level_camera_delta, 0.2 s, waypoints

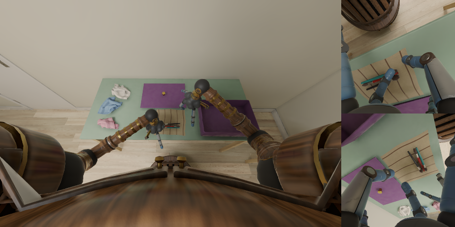R 125 759 448, -16 98 10, -96 -13 -23, 31, tips 0 -25 179, 144 0 160, 0 25 179, -146 0 157. L -117 907 314, 0 100 0, -94 0 -34, 31, tips 0 26 179, 146 0 157, 0 -25 178, -146 0 158. Base. Head 0 62. Camera 1786, 0 88 47, 100 0 0

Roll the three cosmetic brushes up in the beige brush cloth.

R497507480495509498501t500500500i503500497m500500500r500500500 L500500500500500500501t500500500i500500500m500500500r500500500 B500500500 E501500
